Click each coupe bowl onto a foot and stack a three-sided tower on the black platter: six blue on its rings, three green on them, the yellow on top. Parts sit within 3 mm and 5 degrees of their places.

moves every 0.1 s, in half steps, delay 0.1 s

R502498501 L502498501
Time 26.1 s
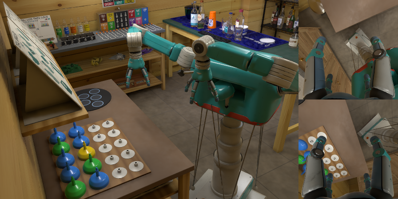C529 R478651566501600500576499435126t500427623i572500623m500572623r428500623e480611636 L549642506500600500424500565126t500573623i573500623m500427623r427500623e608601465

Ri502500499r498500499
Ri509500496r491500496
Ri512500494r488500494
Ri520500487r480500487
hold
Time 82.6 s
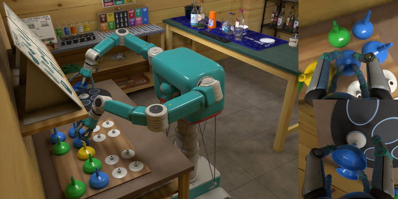C529 R380694651454588496511501401076t500454623i575500622m500543623r424500622e448637711 L405702526436577493438455564027t500520623i522500623m500479624r479500623e502660491

Rt500508499m500489499 Lt500495500m500506500r505500500
Rt500503500m500496500 Lt500494500i495500500m500506500r505500500
Rt500499500m500501500 Lt500495500i495500500m500506500r506500500
Rt500498500m500502500 Lt500499500i495500500m500506500r506500500
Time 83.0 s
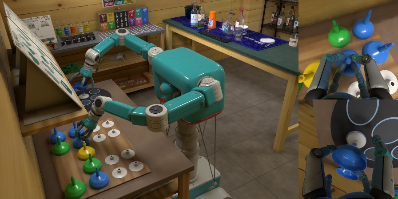C529 R380694651454588496511501401077t500454623i575500622m500544623r424500622e448637710 L405702526436577493438455564016t500514624i518500623m500485624r484500623e502660491

Rt500497501m500503500 Li495500500m500502499r506500500
Rt500496501m500504500 Lt500498498i499500499m500503498r503500499
Rt500491501i510500495m500511500r490500495 Lt500493497i494500497m500508496r506500496
Rt500491500i514500492r486500492 Lt500490496i490500494m500512494r510500494
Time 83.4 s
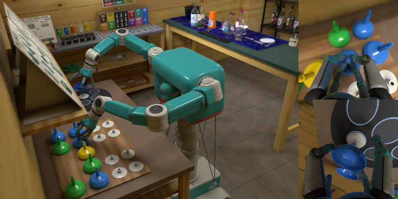C529 R380694651454588496511501401084t500450624i575500622m500547623r424500622e448637710 L405702526436577493438455564014t500514624i515500624m500487624r487500624e502660491

Rt500494499i512500493r486500491
Rt500499499i510500493 Li490500495
Rt500502499i507500495r493500494 Lm500512494r510500495
Ri506500496r496500497 Li490500495
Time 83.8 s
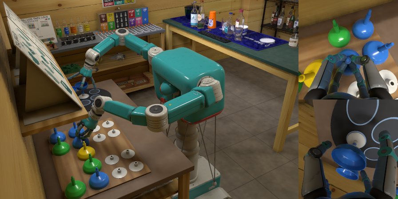C529 R380694651454588496511501401101t500442624i589500614m500556623r409500613e448637710 L405702526436577493438455564012t500513624i514500623m500487624r488500623e502660491

Ri504500497r497500497 Lm500513494
Ri503500498r497500497 Li489500495
Lr511500495
Rt500499500i502500498 Lt500491495r511500494
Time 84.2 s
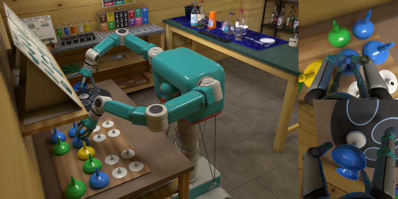C529 R380694651454588496511501401100t500444623i595500610m500557623r406500610e448637710 L405702526436577493438455564012t500513624i514500623m500487624r488500623e502660491

Rr499500499 Lt500490495i488500494m500514493r512500494
Lt500489494i487500493m500515492r513500493
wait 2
Ri503500497
R500500500
hold
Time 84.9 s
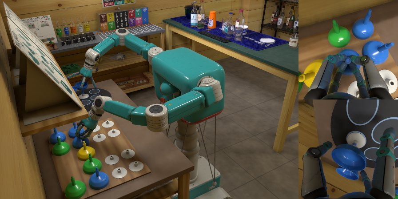C529 R380694651454588496511501401100t500443623i594500610m500557623r404500608e448637710 L405702526436577493438455564012t500512624i514500623m500487624r488500623e501660491

hold
hold
R502490501 L501488502
R502482501 L503476503502500501500
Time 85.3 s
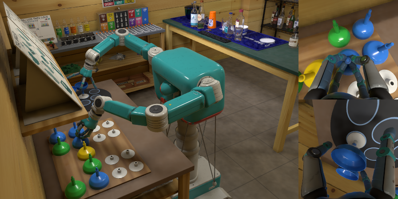C529 R380694651454588496511501401100t500443623i594500610m500557623r404500608e447637710 L405702526436577493438455564012t500512624i514500623m500487624r488500623e501660491

R510464501 L510458503507500498500
R521448498498502499500 L516444503514502494500
R537438482495510496500 L522442502529502488500
R545436459490518493500e496478486 L529450502543502481500
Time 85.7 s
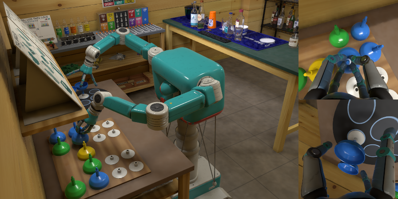C529 R382687651454589495511500401100t500443623i594500610m500557623r404500608e449635711 L407694526438579498438453562010t500512623i513500622m500488623r489500623e502656490

R551448427481528486500e479480467 L533458501555502477500
R553460405474538482500e465484450 L537466503562500475500
R555470393469540476500 L536468505566496476500
R554474387466538473500 L536470505568490476500
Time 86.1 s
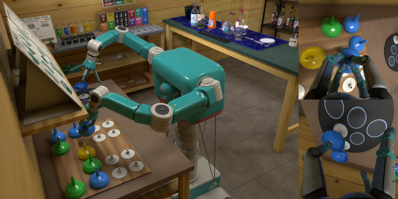C529 R393676636461592492489486402100t500443623i594500610m500557623r404500608e445631705 L414685527452583530429444542010t500512623i513500622m500488623r489500623e506657485

R553476384463536470500 L539470503567484478500
R553476384462532468500 L540472506565478480500
R553474384460526465500 L540472506563472479500
R553474386458522465500e479502452 L540472506560468480500
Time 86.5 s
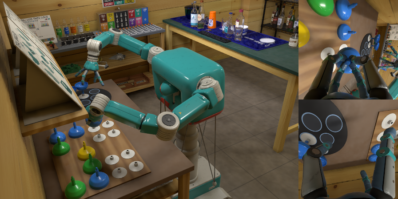C529 R404671609477594475458467415100t500443623i594500610m500557623r404500608e437630691 L422679529460566564416445504010t500512623i513500622m500488623r489500623e512665479

R552478388456516464500 L540472506556464481500
R555476385453512463500 L541470508554460481500
R554478387453506463500 L541470508549456481500m501514492e568516460
R551478390454502465500 L539472508546454480500m501514492
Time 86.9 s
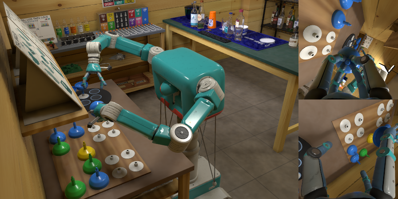C529 R418665579499582443435456438100t500443623i594500610m500557623r404500608e430635678 L432672530446539574416471455010t500512623i513500622m500488623r489500623e529674469

R547480399457500470500e483534459 L535474508541456483500m501514492
R540482416461500476500 L531476507534462485500m501514492
R529488444474498484500 L523482507524474488500m502514492
R518492468484498491500 L513488504514486494500m502514492
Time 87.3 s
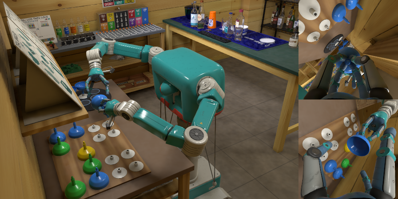C529 R426662559513562422426454451100t500443623i594500610m500557623r404500608e428640671 L438667531430528565431495428010t500512623i513500622m500488623r489500623e538670463

R506494485 L506494502507494498500m502514493
R503496497498500499500 Lm502514493
Lm502514492
L501496502i487500493m502514492
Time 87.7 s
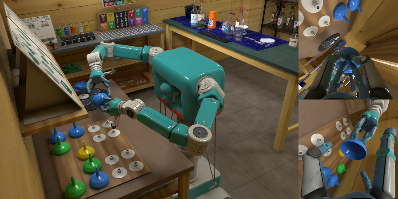C529 R428661554516556418425453453100t500443623i594500610m500557623r404500608e427643669 L440666532426526563436502423010t500512623i513500622m500488623r489500623e540668462

Lm502514492
Lm502514492
R502498501 Lm502514493
R500500494498498499500 Lm502514493
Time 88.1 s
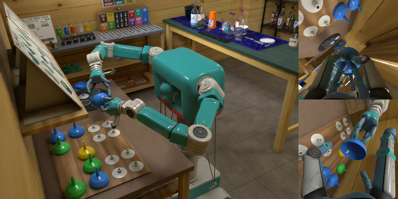C529 R428661554516556418425453453100t500443623i594500610m500557623r404500608e427643669 L440666532427526563436502424010t500512623i513500622m500489623r489500623e540668462

R501504484 Lm502514492
R503510470497496497500 Lm502514492
R504512459497494497500 Lm502514492
R507508462496496499500 Lm502514492
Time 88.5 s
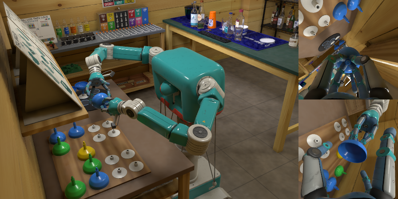C529 R428663549519554418425454452100t500443623i594500610m500557623r404500608e426645665 L440666532427526563436502424010t500512623i513500622m500489623r489500623e540668462

R512504468498498499500t500504500i502500498m500497500 Lm502514492
R511502478t500512500m500489500 Lm502514492
R508500488m500489500 Lm502514492
R506498495t500508500m500489500 Lm502514492
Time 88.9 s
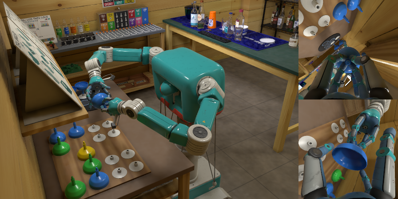C529 R430665543521553418426454451087t500450623i594500610m500551623r404500608e426648658 L440666532427526563436502424010t500512623i513500622m500489623r489500623e540668462

Rt500493500m500489500 Lm502513492
Rt500494500m500499500 Lm502513492
Rt500501500i501500499m500495499r502500502 Lm502514492
Rt500507500i498500501m500490498r504500503 Lm502514493
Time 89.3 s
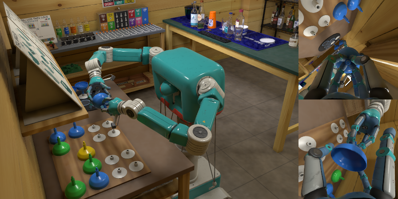C529 R430665543520553418426454452084t500448623i594500610m500544624r404500608e426648657 L440666532427526563435502424010t500512623i513500622m500488623r489500623e540668462

Rt500508500i495500504m500487498r505500504 Lm502514493
Rt500509499i495500504m500484497r505500504 Lm502514493
Rt500511499i496500503r505500504 Lm502514492
Rt500511499m500485498r505500504 Lm502514492
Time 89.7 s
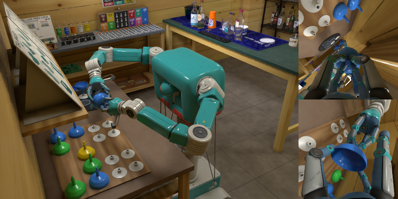C529 R430665542520553418426453452077t500451623i588500616m500542623r409500613e426648657 L440666532427526563435502424010t500512623i513500622m500488623r489500623e540668462

Ri498500501m500485498r506500504 Lm502514492
Ri498500501r506500504 Lt500493496i490500495m502510495r509500495
Rr506500503 Lt500498499i497500499m501504499r503500499
Ri497500502r506500503 Lt500501500i501500500m500499500r499500500
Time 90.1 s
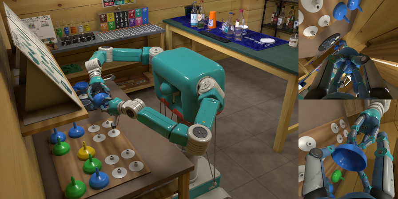C529 R430665542520553418426453452075t500453623i585500617m500541623r416500617e426648657 L440666532427526563435502424010t500512623i513500622m500488623r489500623e540668462

Ri496500502r506500503 Lt500502500i502500500m500498500r498500500
Lt500503500i503500500m500497500r497500500
Rr504500502 Lr497500500
Ri497500502r503500502 Lm500498500
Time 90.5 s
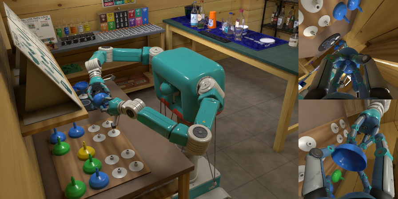C529 R430665543520553418426454452076t500453623i581500620m500542623r422500620e426648657 L440666532427526563436502424016t500515623i516500623m500486624r487500623e540668462

Ri496500502 Lt500501500m500498500r498500500
Lt500504500i502500500m500496500r496500500
R499496504i499500500 L505498497t500509500i507500500m500491499r490500500
R498496508i499500500 L509498490
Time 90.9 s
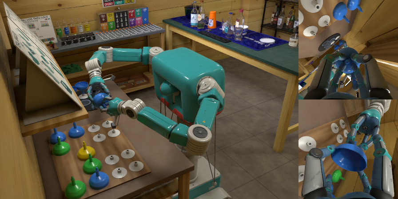C529 R430665543521553418426453452076t500452623i577500621m500542623r424500622e426648657 L440666531427526563436502424025t500520623i519500623m500481623r482500623e541668462

R495496511499496502500 L519496477m500494500
R492498512500490506500 L530496463496500499500i503500500
R490504505502478513500 L534498450489498495500
R488510497506466521500 L532500441478496491500
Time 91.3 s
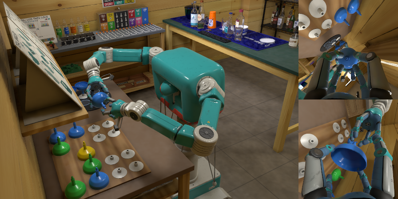C529 R428665545525555420433450445076t500452623i576500621m500541623r424500622e425650657 L445666523427530561436500423035t500525623i524500623m500476623r475500623e548667460

R489518486510456530500 L521506435460496486500
R492522479512448537500 L510512432447496480500
R493522475517448542500e517476415 L500518431440498478500
R493524473519452549500e523464415 L493520431433502480500
